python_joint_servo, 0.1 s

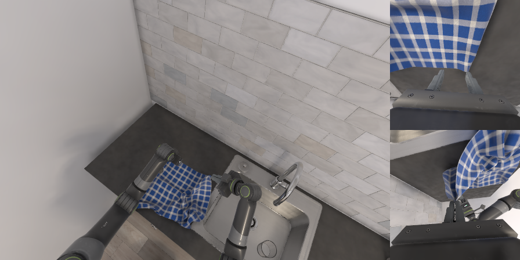R joints 61 0 62 52 -93 -51, 679 51 363, 11 76 -64, -99 14 0, 2. L joints 46 19 73 18 -99 5, 695 297 229, 33 0 -94, 0 100 0, 52. Torso joints 760. Camera 313 -25 1267, 49 28 -83, 56 -83 6
right.servo_j([1.073, -0.007, 1.087, 0.906, -1.619, -0.896])
right.gripper.move(0.002)
left.servo_j([0.796, 0.329, 1.275, 0.307, -1.719, 0.096])
left.gripper.move(0.052)
torso.move(0.760)

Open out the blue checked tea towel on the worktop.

right.servo_j([1.073, -0.007, 1.087, 0.907, -1.620, -0.896])
right.gripper.move(0.000)
left.servo_j([0.783, 0.279, 1.200, 0.258, -1.627, 0.088])
left.gripper.move(0.049)
